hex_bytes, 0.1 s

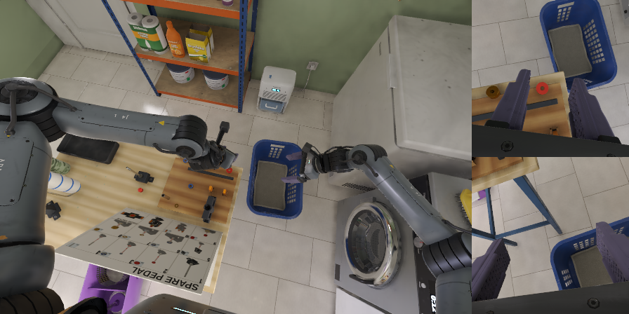R 211 750 242, -64 76 12, 30 11 95, 94. L -25 646 265, 27 88 40, 83 0 -56, 43. Base. Camera 845, 0 93 36, 100 0 0

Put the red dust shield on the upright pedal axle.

8008008008008008000007DC8008448008008008AF800800800
